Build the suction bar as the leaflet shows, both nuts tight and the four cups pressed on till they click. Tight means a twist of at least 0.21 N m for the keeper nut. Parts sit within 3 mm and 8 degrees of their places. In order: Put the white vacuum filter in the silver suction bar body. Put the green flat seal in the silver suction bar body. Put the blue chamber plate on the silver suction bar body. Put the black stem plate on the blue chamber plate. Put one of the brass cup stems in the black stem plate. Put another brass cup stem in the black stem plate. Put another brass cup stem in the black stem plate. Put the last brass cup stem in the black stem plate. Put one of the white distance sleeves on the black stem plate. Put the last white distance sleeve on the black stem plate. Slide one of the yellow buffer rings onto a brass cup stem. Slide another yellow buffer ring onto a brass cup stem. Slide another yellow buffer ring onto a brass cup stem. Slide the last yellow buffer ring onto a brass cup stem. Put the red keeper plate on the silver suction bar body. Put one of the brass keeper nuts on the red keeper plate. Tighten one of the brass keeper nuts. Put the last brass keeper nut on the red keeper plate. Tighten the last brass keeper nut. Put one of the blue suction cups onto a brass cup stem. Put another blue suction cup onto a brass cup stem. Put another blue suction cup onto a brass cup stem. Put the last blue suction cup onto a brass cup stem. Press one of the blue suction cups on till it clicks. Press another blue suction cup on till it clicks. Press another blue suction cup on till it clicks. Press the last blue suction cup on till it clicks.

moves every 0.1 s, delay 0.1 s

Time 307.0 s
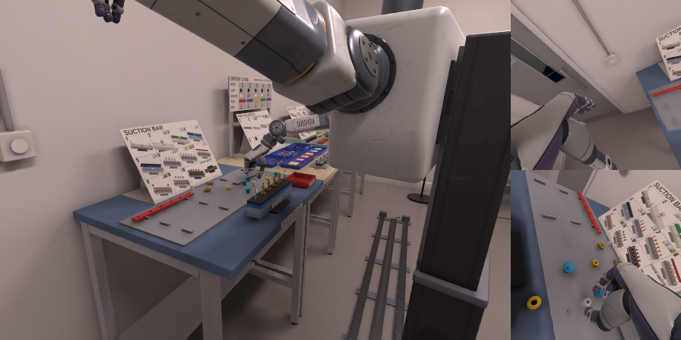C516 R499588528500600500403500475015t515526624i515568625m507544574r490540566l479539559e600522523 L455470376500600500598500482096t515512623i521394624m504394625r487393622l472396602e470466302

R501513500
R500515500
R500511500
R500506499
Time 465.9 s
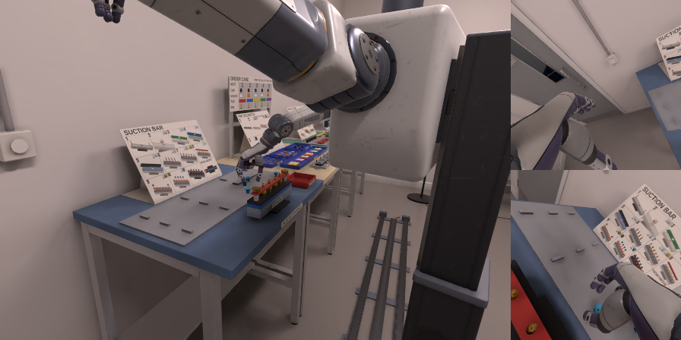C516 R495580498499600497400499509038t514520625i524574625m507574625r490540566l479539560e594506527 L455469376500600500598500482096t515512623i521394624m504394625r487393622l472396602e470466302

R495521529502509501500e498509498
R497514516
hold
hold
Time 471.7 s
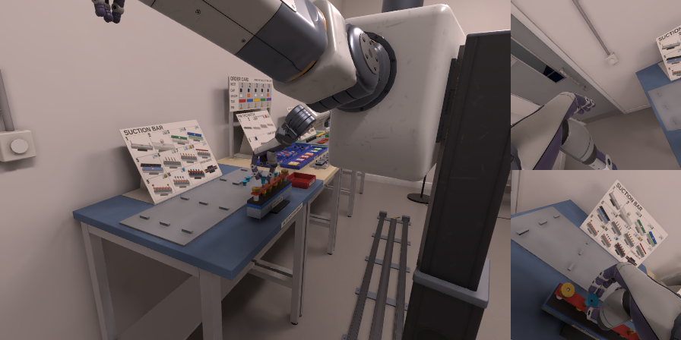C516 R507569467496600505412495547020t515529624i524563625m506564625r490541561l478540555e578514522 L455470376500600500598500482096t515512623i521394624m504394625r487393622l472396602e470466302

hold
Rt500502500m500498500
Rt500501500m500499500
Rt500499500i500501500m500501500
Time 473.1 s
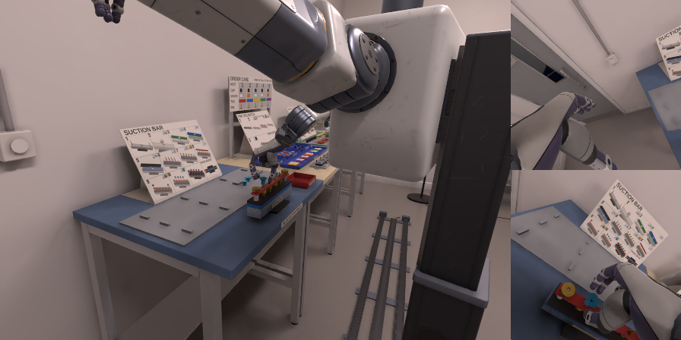C516 R507569467496600505412495547035t515522624i524572625m506572625r490540566l479539559e578514522 L455470376500600500598500482096t515512623i521394624m504394625r487393622l472396602e470466302

hold
R500488500
R499478503t500498500i500501500m500501500
R495479518
R491490534
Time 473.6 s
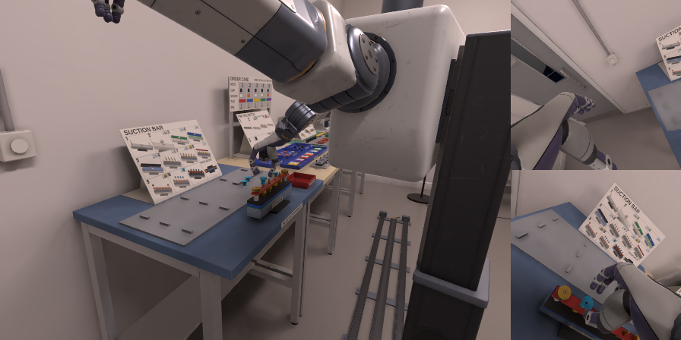C516 R507563468496600505412494547036t515521624i524572625m506573625r490540566l479539559e578512523 L455470376500600500598500482096t515512623i521394624m504394625r487393622l472396602e470466302

R488505546499500500500e529489508
R487515550e527495505
R487521552499500500500e525498504
R487523551e519501502
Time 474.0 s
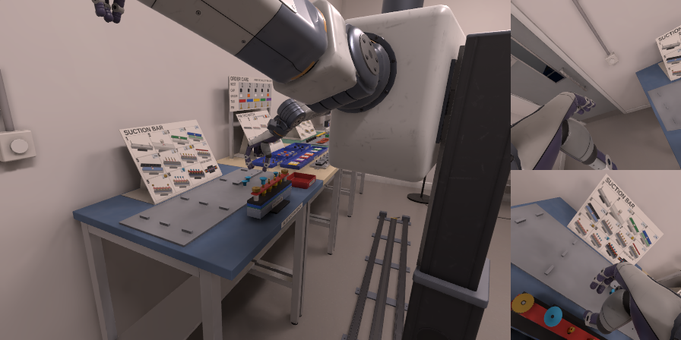C516 R502566486497600504412495547037t515520624i524573625m506573625r490540566l479539559e588508526 L455469376500600500598500482096t515512623i521394624m504394625r487393622l472396602e470466302

R486523551499500500500e513501501
R486522551e508503500
R487522552499500500500e504502500
R487522551
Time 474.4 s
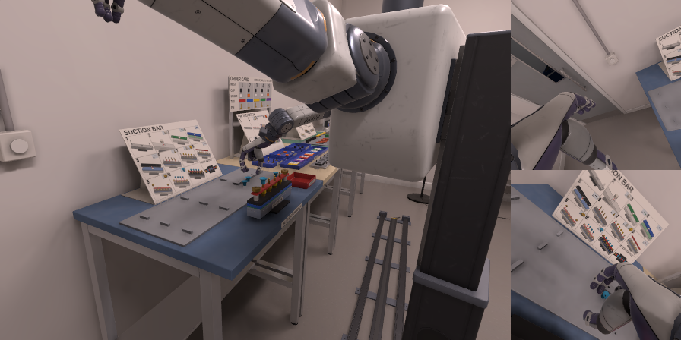C516 R496575506497600502412497547038t515520624i524573625m506573625r490540566l479539559e593508526 L455469376500600500598500482096t515512623i521394624m504394625r487393622l472396602e470466302

R487521550
R487521547500500500500
R490520537
R493518525
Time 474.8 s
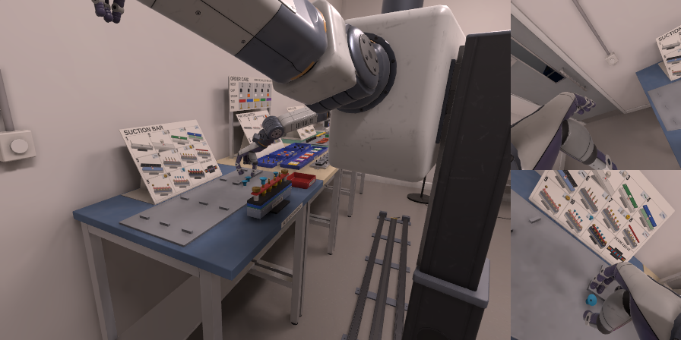C516 R490584526498600501412498547038t515520624i524573625m506573625r490540566l479539559e592510526 L455469376500600500598500482096t515512623i521394624m504394625r487393622l472396602e470466302

R497512513
hold
hold
hold
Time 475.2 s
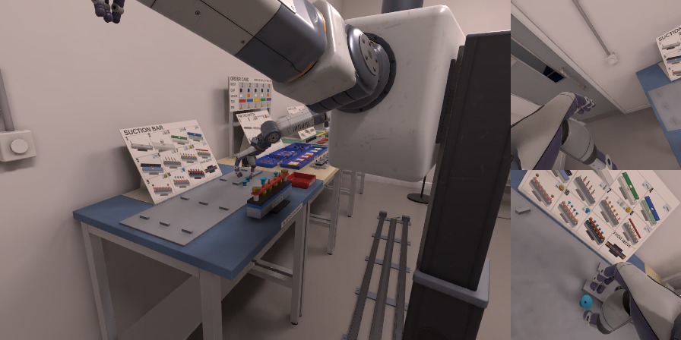C516 R489588531498600502412497547038t515520624i524573625m506573625r490540566l479539559e590512525 L455469376500600500598500482096t515512623i521394624m504394625r487393622l472396602e470466302

hold
R500505500499501500500
R500511500
R500514499e495505498
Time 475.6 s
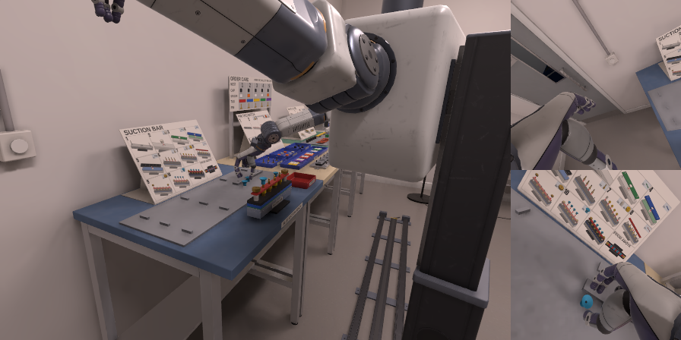C516 R489589531498600501412498548038t515520624i524573625m506573625r490540566l479539559e590512525 L455470376500600500598500482096t515512623i521394624m504394625r487393622l472396602e470466302

R499512500e495502499
R500508500e497502499
hold
hold
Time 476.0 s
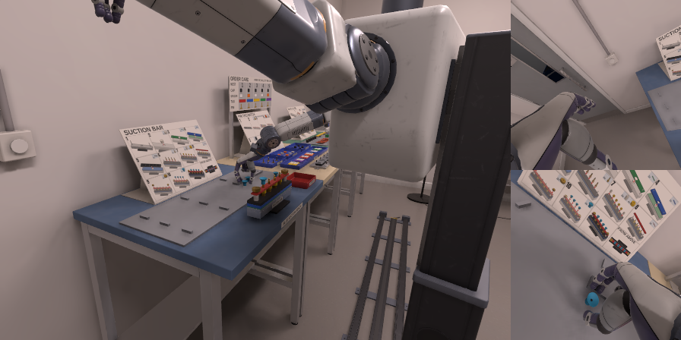C516 R489593531498600501412498548038t515520624i524573625m506573625r490540566l479539559e588513525 L455469376500600500598500482096t515512623i521394624m504394625r487393622l472396602e470466302

Rt500505500i500496500m500495500
hold
Rt500505500i500496500m500495500
Rt500504500i500496500m500495500
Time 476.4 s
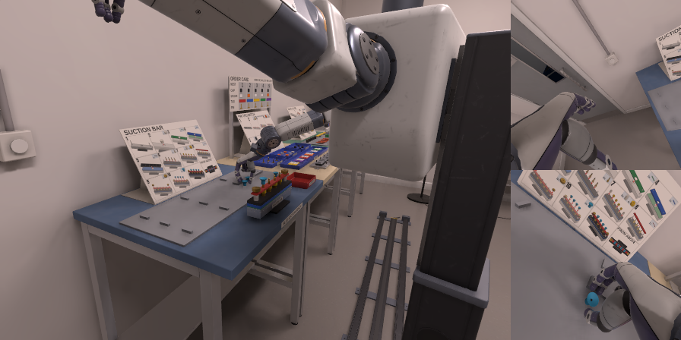C516 R489593531498600501412498548030t515524624i524569625m506569625r490540566l479539559e588514524 L455470376500600500598500482096t515512623i521394624m504394625r487393622l472396602e470466302

Rt500503500i500496500m500495500
Rt500504500i500496500m500495500
Rt500504500i500496500m500495500
Rt500499500i500496500m500499499
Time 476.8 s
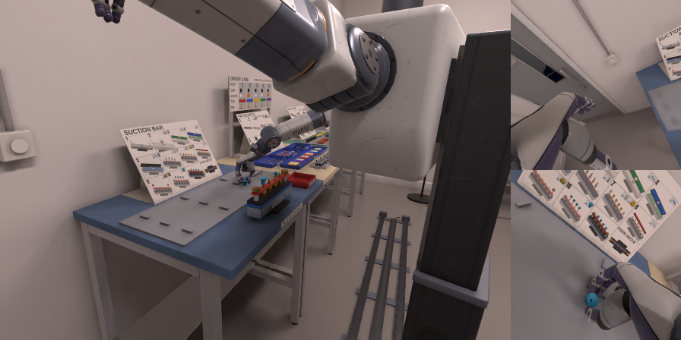C516 R489593531498600501412498548021t515528624i524565625m506564626r490540566l479539559e588514524 L455470376500600500598500482096t515512623i521394624m504394625r487393622l472396602e470466302

Ri500496500
Rt500503499i499500500m500498499
Rt501508499m500496500r500500498l500500499
Rt501507499r500500497l501500497
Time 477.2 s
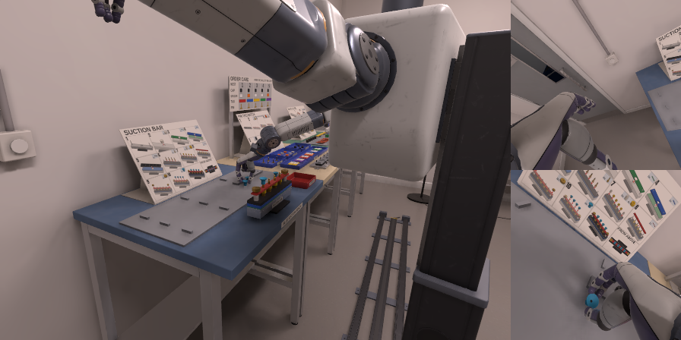C516 R489593531498600501412498548020t515527624i524563625m506563625r490540566l479539559e588514524 L455470376500600500598500482096t515512623i521394624m504394625r487393622l472396602e470466302

Ri500499499m500497499
Rt500504499i500498499m500496498r500501498
Rr500501498l500501498
Rt499504499
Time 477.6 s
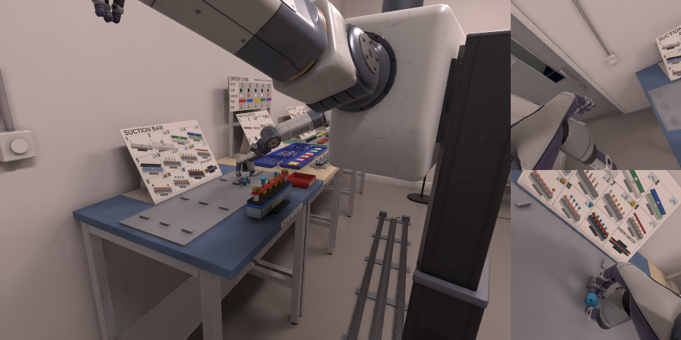C516 R489593531498600501412498548019t516529624i523563625m506562625r490540562l479539556e588514524 L455470376500600500598500482096t515512623i521394624m504394625r487393622l472396602e470466302

R501494498
R502484495
R506475485
R513474469
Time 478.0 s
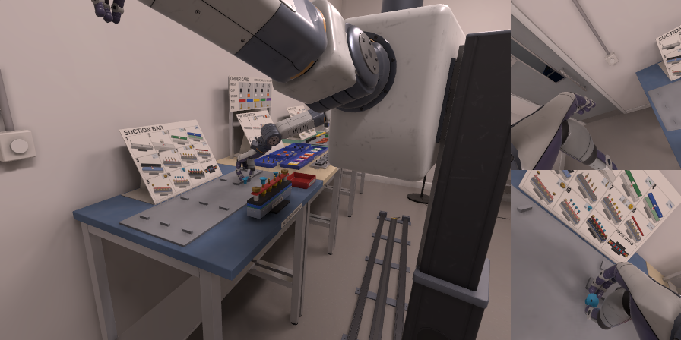C516 R489589529498600501412497548018t515529624i523563625m506562625r490541561l479540555e589512525 L455470376500600500598500482096t515512623i521394624m504394625r487393622l472396602e470466302

R518475456
R521477451e515491503
R521477451
R520477451
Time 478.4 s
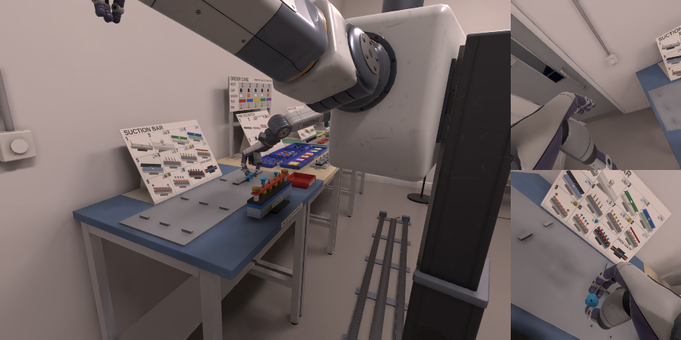C516 R497579513497600501412497548018t515529624i523563625m506562625r490541561l479540555e596509526 L455470376500600500598500482096t515512623i521394624m504394625r487393622l472396602e470466302

R520477451499499499500
R521477450
R521477450e495495501
R520477451
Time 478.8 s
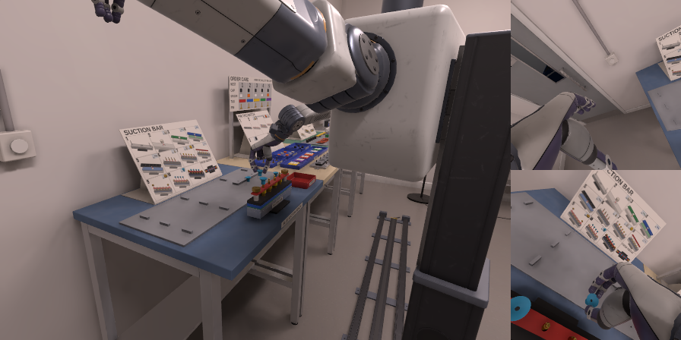C516 R506569493497600501412497547018t515529624i523563625m506562625r490541561l479540555e598508527 L455470376500600500598500482096t515512623i521394624m504394625r487393622l472396602e470466302

R517484458
R512496469
R507504483
R503504492
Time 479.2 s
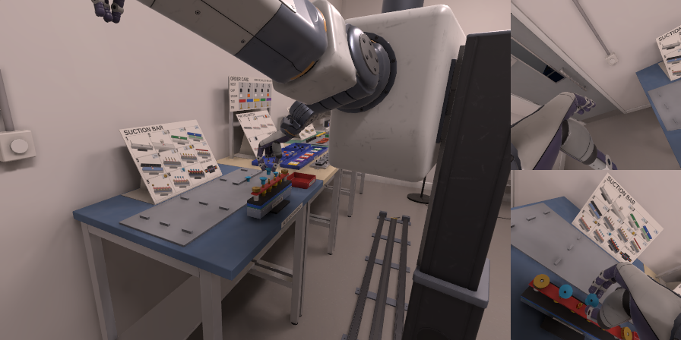C516 R512565478498600501412497547018t515529624i523563625m506562625r490541561l479540555e594508526 L455470375500600500598500482096t515512623i521394624m504394625r487393622l472396602e470466302

hold
hold
hold
R498502502496500496500
R496504504493500492500
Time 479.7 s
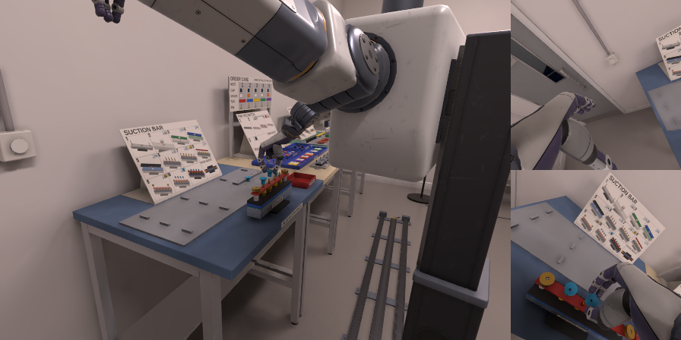C516 R513565477498600501412498547019t515528624i523563625m506562625r490541561l479540555e593509526 L455469376500600500598500482096t515512623i521394624m504394625r487393622l472396602e470466302

hold
R499501501498500497500
hold
hold
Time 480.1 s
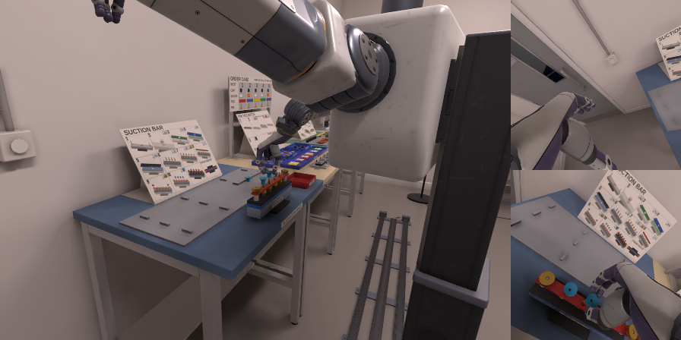C516 R512566478506600494412508547019t515528624i523563625m506562625r490541561l479540555e592508526 L455470376500600500598500482096t515512623i521394624m504394625r487393622l472396602e470466302

hold
R499501500499500500500
R499502500
R500503500
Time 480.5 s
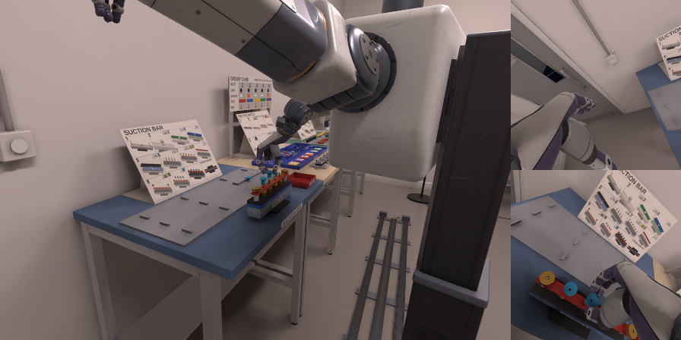C516 R512566478506600494412508547019t515528624i523563625m506562625r490541561l479540555e592508526 L455469376500600500598500482096t515512623i521394624m504394625r487393622l472396602e470466302

R500504500
R500506500
R500506500
hold
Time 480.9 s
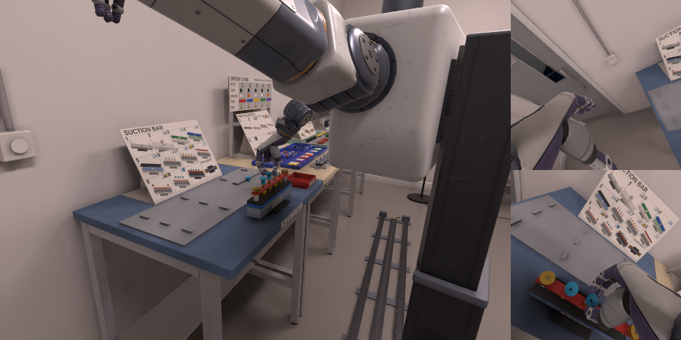C516 R512568478506600493412508547019t515528624i523563625m506562625r490541561l479540555e592509526 L455469376500600500598500482096t515512623i521394624m504394625r487393622l472396602e470466302

hold
hold
R500499501
hold
R500499501
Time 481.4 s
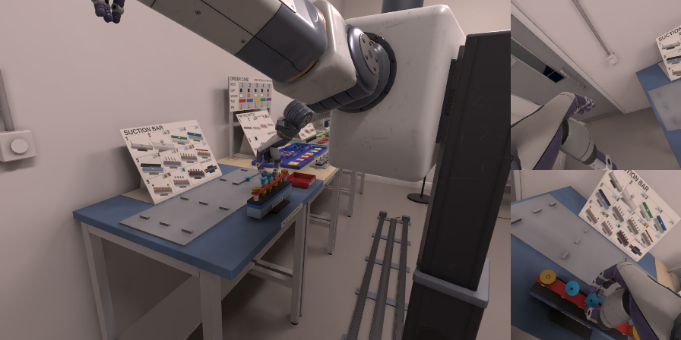C516 R512569478506600493412508547019t515528624i523563625m506562625r490541561l479540555e592509526 L455470376500600500598500482096t515512623i521394624m504394625r487393622l472396602e470466302

hold
hold
hold
R499501500499501499500
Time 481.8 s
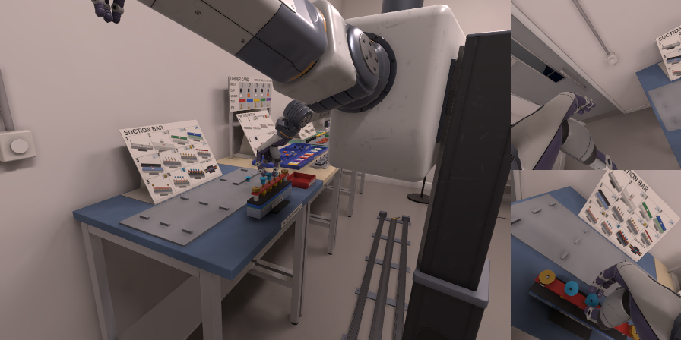C516 R512569478506600493412508547019t515528624i523563625m506562625r490541561l479540555e593509526 L455470376500600500598500482096t515512623i521394624m504394625r487393622l472396602e470466302

R499501500498501499500
R499501500498500499500
hold
hold
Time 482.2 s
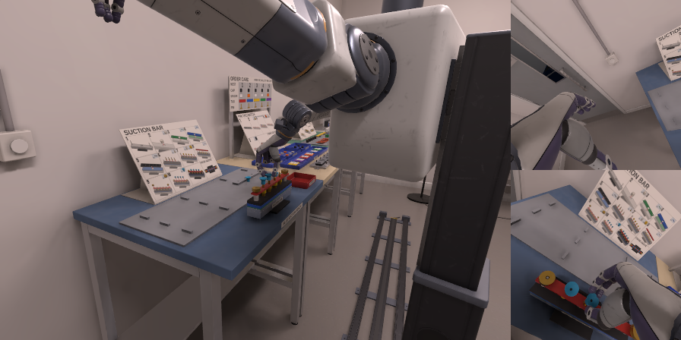C516 R512569478507599491413510547019t515528624i523563625m506562625r490541561l479540555e593509526 L455470376500600500598500482096t515512623i521394624m504394625r487393622l472396602e470466302

hold
Rt499502499i500500501m500498499
Rt500499500i500499500m500499500
Rt500498500i500502500m500502500
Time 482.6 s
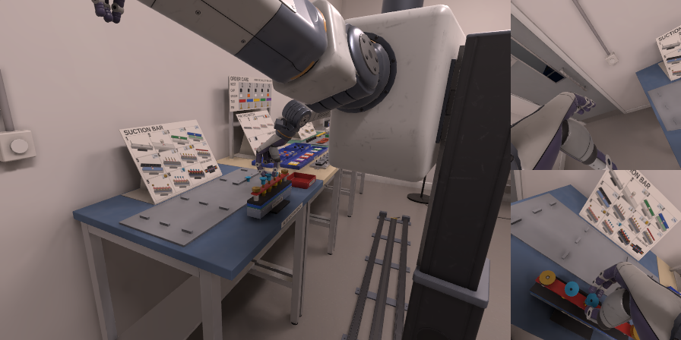C516 R512569478507599491412511547020t515528624i524563625m506562625r490541561l479540555e593509526 L455469376500600500598500482096t515512623i521394624m504394625r487393622l472396602e470466302

Rt500496500i500505499m500505500
Rt500494500i500508500m500510500r500500501l500500501
Rt500496500m500508500r500500502l500499502
Rl500499503
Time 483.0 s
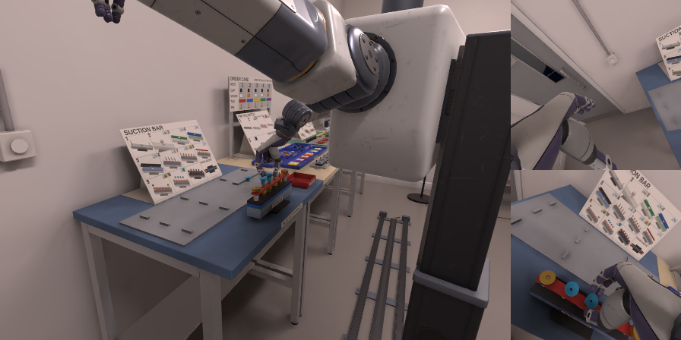C516 R512569478507599491412511547029t515523624i524568625m506567625r490541561l478540555e593509526 L455470376500600500598500482096t515512623i521394624m504394625r487393622l472396602e470466302

Rr500500502
Rr500500502
Ri500501500r500500502l501500502
Rr500500502
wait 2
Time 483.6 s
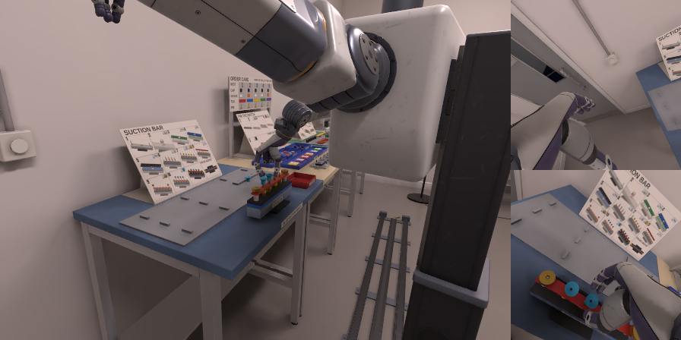C516 R512569478507599491412511547036t515521624i524572625m506572625r490541566l479539560e593509526 L455470376500600500598500482096t515512623i521394624m504394625r487393622l472396602e470466302

R500489500e500491502
R501478503t500499500i500501500m500501500e501485502
R503473515e514482504
R505479529501500501500e526486503
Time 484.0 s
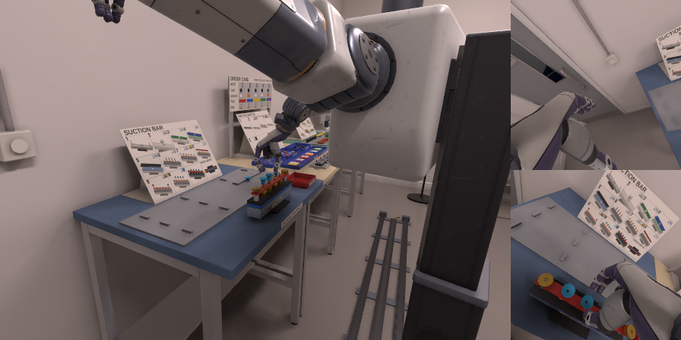C516 R512563479507599491412510547036t515521624i524572625m506573625r490541566l479539560e593506527 L455470376500600500598500482096t515512623i521394624m504394625r487393622l472396602e470466302

R507493543e537491502
R509509549501500502500e538496499
R510517553502500502500
R509518553502500502500
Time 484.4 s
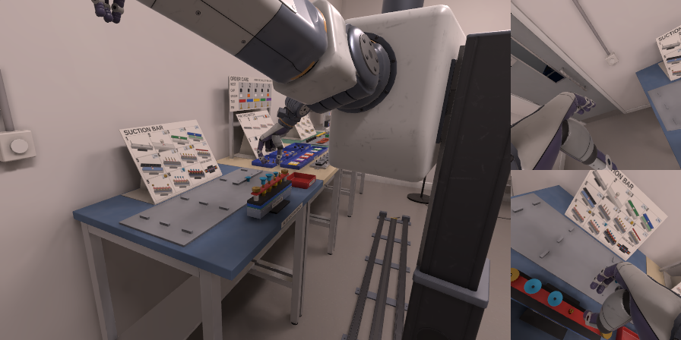C516 R515562496505600493412508547037t515521624i524573625m506573625r490541566l479539560e605502527 L455470376500600500598500482096t515512623i521394624m504394625r487393622l472396602e470466302

R509518553502500501500
R509519553502500502500
R509518552502500502500
R509519553502500502500
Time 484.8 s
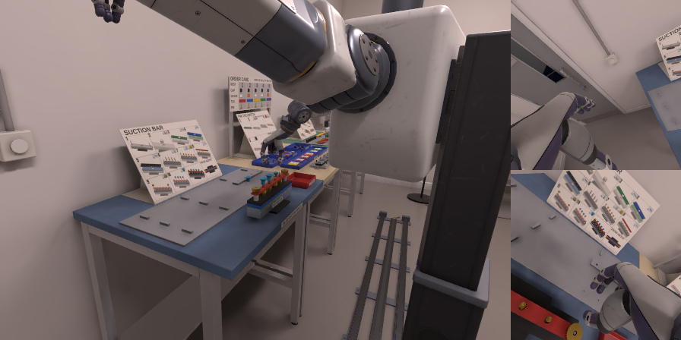C516 R517569517503600495412505547037t515521624i524573625m506573625r490541566l479539560e617502526 L455470376500600500598500482096t515512623i521394624m504394625r487393622l472396602e470466302

R509518553502500502500e509498498
R509518553502501502500
R509517553502501502500
R508518551502500502500
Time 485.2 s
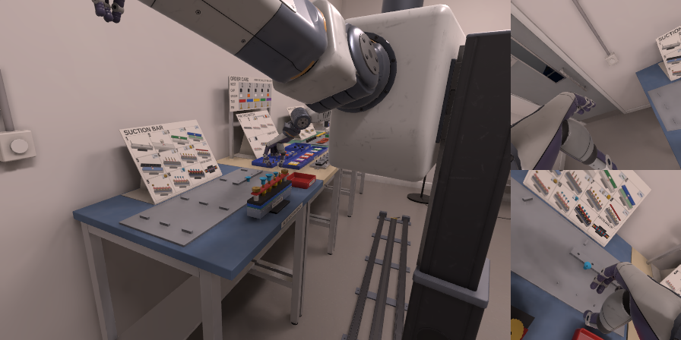C516 R521577539501600498412502548037t514521624i524573625m506573625r490541566l479539560e621502525 L455469376500600500598500482096t515512623i521394624m504394625r487393622l472396602e470466302

R509518552503500502500
R508518550
R507517540502500501500
R504516526
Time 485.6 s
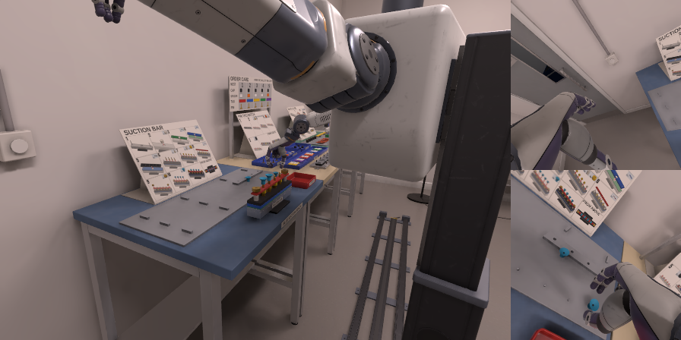C516 R523584560499600500412499548037t514521624i524573625m506573625r490541566l479539560e619505525 L455469376500600500598500482096t515512623i521394624m504394625r487393622l472396602e470466302

R502510512501500501500
R501503505
hold
hold
